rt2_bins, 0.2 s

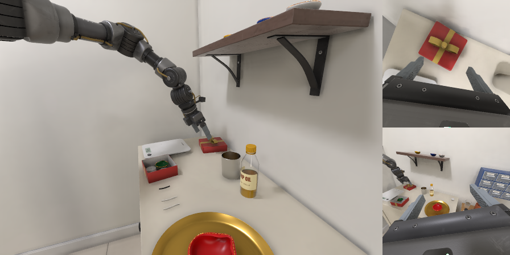R 441 -9 416, 48 87 -7, 84 -43 33, 110. L 323 780 93, 27 36 -89, 81 -59 1, 105. Camera 652 75 365, -46 84 -30, 88 47 -5

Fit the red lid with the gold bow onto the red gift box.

0 128 128 128 128 128 128 0 135 150 129 130 129 108 6
